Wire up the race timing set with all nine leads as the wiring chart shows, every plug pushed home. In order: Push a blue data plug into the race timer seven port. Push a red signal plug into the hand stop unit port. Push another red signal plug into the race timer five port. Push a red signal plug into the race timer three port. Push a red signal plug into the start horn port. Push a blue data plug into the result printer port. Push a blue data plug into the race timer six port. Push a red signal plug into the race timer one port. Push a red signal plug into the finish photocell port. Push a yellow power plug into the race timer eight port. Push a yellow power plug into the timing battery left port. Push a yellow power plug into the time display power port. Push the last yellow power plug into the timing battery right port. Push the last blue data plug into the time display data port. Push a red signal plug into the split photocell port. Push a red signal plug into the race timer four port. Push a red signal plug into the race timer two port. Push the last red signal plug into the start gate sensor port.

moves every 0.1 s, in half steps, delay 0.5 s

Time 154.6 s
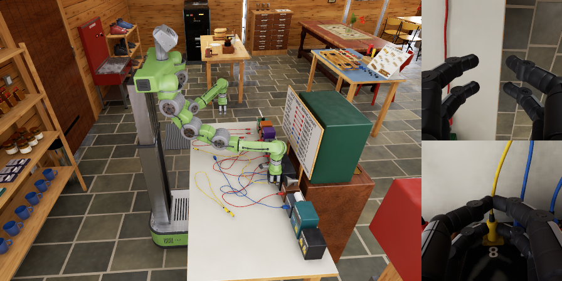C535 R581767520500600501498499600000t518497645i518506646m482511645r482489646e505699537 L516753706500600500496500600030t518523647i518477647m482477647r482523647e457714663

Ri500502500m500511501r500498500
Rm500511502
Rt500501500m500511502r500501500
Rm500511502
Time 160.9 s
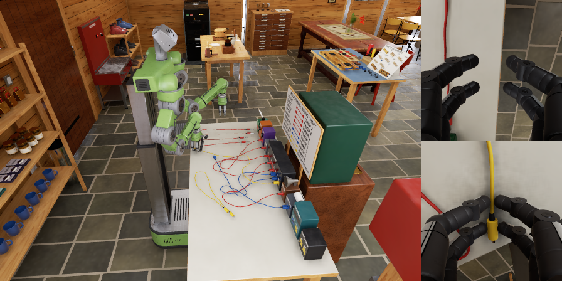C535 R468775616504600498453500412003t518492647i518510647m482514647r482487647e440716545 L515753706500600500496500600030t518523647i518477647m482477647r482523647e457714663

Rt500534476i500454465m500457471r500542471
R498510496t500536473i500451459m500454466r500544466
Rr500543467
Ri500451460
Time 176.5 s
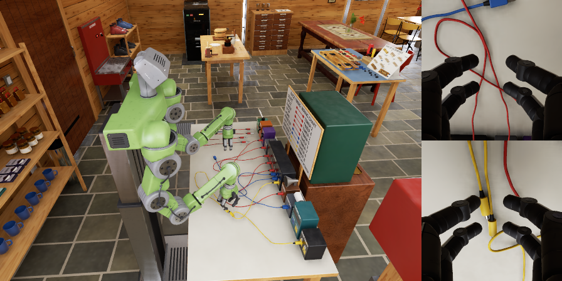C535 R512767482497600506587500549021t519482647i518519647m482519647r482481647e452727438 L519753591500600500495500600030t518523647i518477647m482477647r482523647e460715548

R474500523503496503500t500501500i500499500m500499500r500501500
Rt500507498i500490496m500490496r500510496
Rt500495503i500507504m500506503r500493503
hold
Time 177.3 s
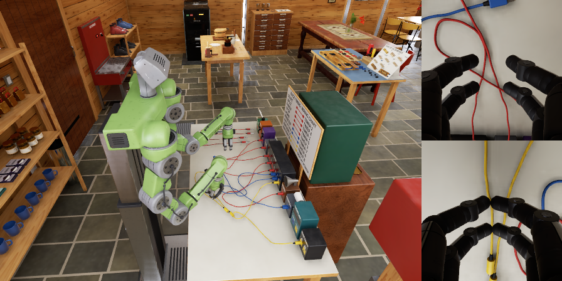C535 R494767499487598514574500567000t519492645i518506644m482507644r482493644e450728438 L519753591500600500495500600030t518523647i518477647m482477647r482523647e460715548

R498526499503500500500
R498522499
R498516499
hold
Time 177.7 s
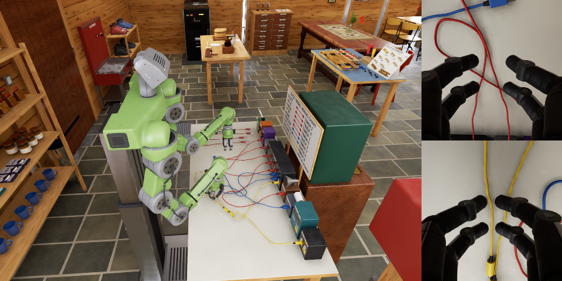C535 R494769499487598514574500567008t519488647i518512647m482512646r482488646e449729438 L519753591500600500495500600030t518523647i518477647m482477647r482523647e460715548

R498502499
hold
hold
R497502497t500505500i500495500m500496500r500504500
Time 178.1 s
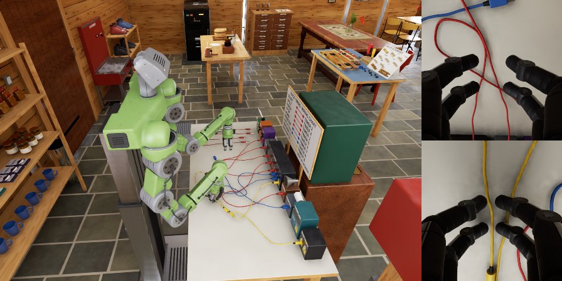C535 R494774499487598515574500567009t519488647i518512647m482512646r482488646e448730437 L519753591500600500495500600030t518523647i518477647m482477647r482523647e460715548

R498502496499500502500
Rt500505500i500495500m500496500r500504500
R497502497t500505500i500495500m500496500r500504500
R497502497m500496500r500504500
Rm500496500r500504500
Rt500503499i500495498m500498499r500502499
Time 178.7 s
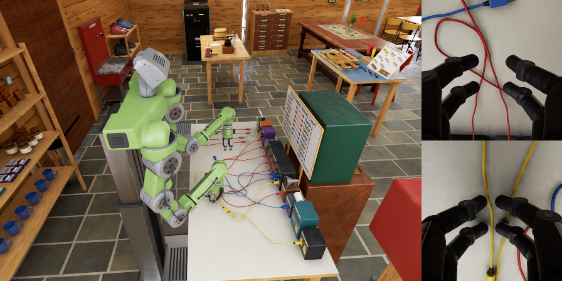C535 R494774499487598515575500567007t519488647i518511647m482512646r482488646e448730437 L519753591500600500495500600030t518523647i518477647m482477647r482523647e460715548

Rt500507497i500489495m500492497r500508497
Rt500511495i500483492m500487494r500514494
Rt500513493i500481490m500484492r500516492
hold
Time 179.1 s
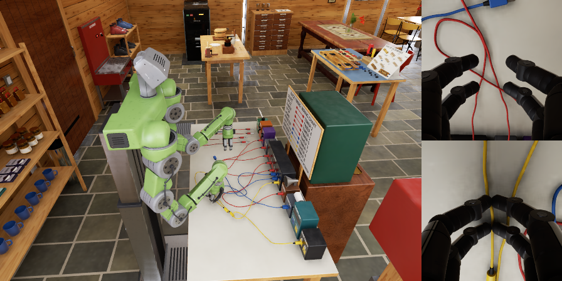C535 R494774499486598515575500567000t519494647i518507648m482507646r482492646e449730437 L519753591500600500495500600030t518523647i518477647m482477647r482523647e460715548

R489500501
R474500510501498498500
R463500517
R461500520
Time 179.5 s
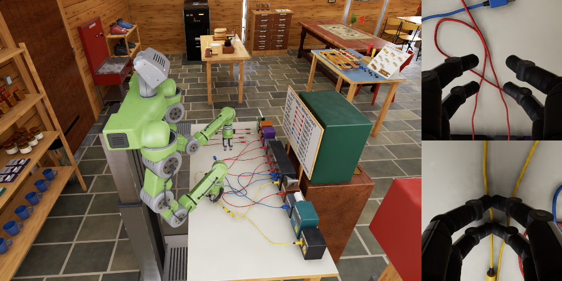C535 R494774499486598515575500567000t519495647i518506647m482505646r482494646e449730437 L519753591500600500495500600030t518523647i518477647m482477647r482523647e460715548

R462500518500500500500
R465500518
R474500513
R485500506
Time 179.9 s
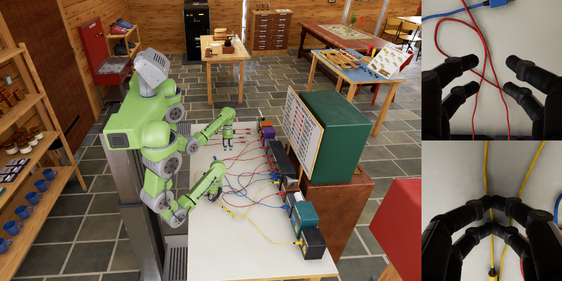C535 R491774500487598515574500567000t519495647i518506647m482505646r482495646e448730437 L519753591500600500495500600030t518523647i518477647m482477647r482523647e460715548

hold
hold
R500500497
R501496498500502500500t500509495i500485492m500489494r500511494
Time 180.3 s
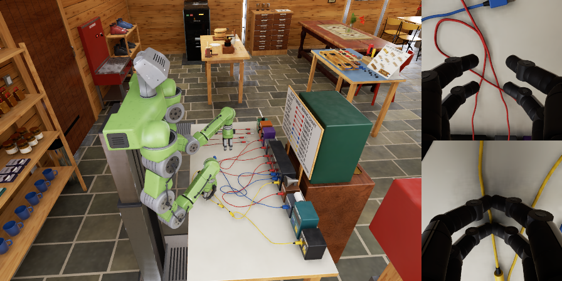C535 R483774505487598514574500567000t519495647i518506647m482505646r482495646e447731435 L519753591500600500495500600030t518523647i518477647m482477647r482523647e460715548

R501488498t500497498i500499497m500501498r500499498
R505464494500502500500t500486500i500513500m500514501r500486501
R515444484498504499500t500483500i500517500m500517501r500483501
R544452458495510496500i500516501
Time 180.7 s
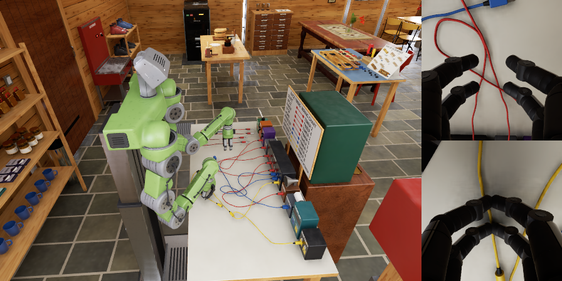C535 R483774505487598515574500567000t519495647i518506647m482505646r482495646e446731435 L519753591500600500495500600030t518523647i518477647m482477647r482523647e460715548

R574474431492516494500
R589494415489518491500
R593504413488520490500
R585508420488516493500m500501500
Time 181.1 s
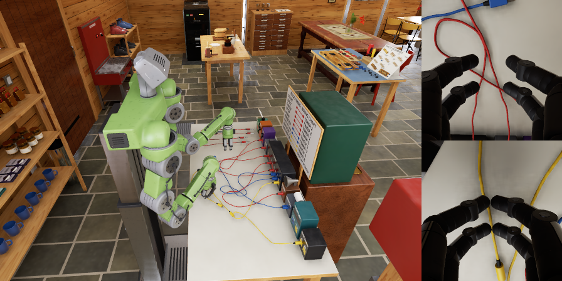C535 R484770504487598515575500566007t519487646i518510646m482511645r482488645e447730436 L519753591500600500495500600030t518523647i518477647m482477647r482523647e460715548

R572508430491512495500
R557506446494508495500
R541504459495504496500
R523502475
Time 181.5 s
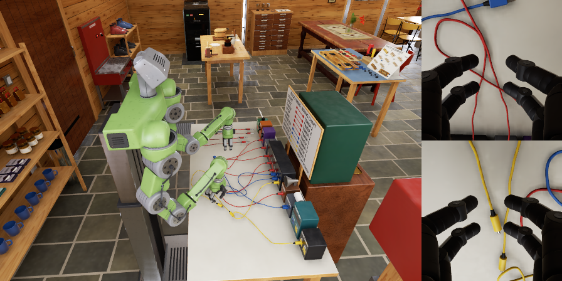C535 R499765490493599511582500558030t519477646i518523646m482522646r482477646e448728436 L519753591500600500495500600030t518523647i518477647m482477647r482523647e460715548

hold
hold
hold
hold
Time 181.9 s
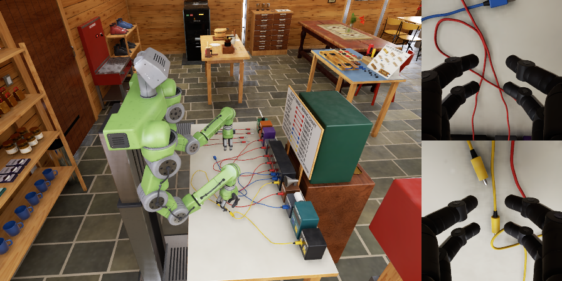C535 R514766477496600506586500551030t519477646i518523646m482523646r482477646e451727438 L519753591500600500495500600030t518523647i518477647m482477647r482523647e460715548

R495506506t500502500i500498500m500498500r500502500
R493512512t500503499i500495499m500495499r500504499
R493518512498500499500t500501500i500498500m500498500r500502500
R495522506495500496500t500503500i500496499m500496499r500504499
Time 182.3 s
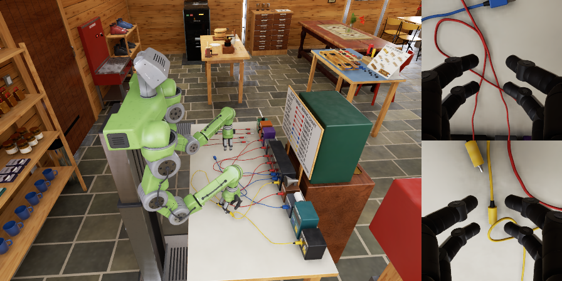C535 R516767475497600505586500551030t519477646i518523646m482523646r482477646e452727438 L519753591500600500495500600030t518523647i518477647m482477647r482523647e460715548

R495524503495500496500t500507498i500491497m500491497r500510497
R496522502t500500501i500501501m500501501r500499501
R498518499
R500514497i500506502
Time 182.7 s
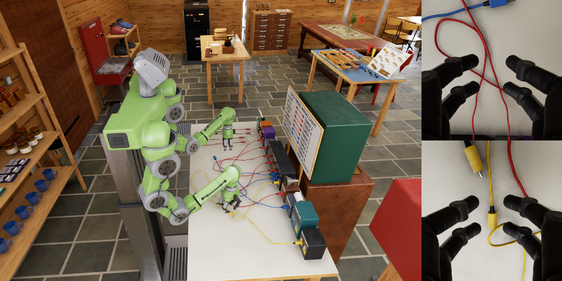C535 R515768477497600505586500551026t519479646i518520646m482520646r482479646e452727438 L519753591500600500495500600030t518523647i518477647m482477647r482523647e460715548

R506508487t500498500
R509502479m500501500r500499500
R507500482498500499500
hold
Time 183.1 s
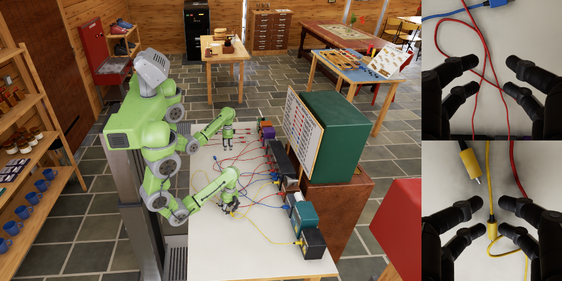C535 R514774477499600502586500551022t519481646i518518646m482518646r482482646e451729438 L519753591500600500495500600030t518523647i518477647m482477647r482523647e460715548

hold
hold
R496500505504498501500
R492500509507498503500
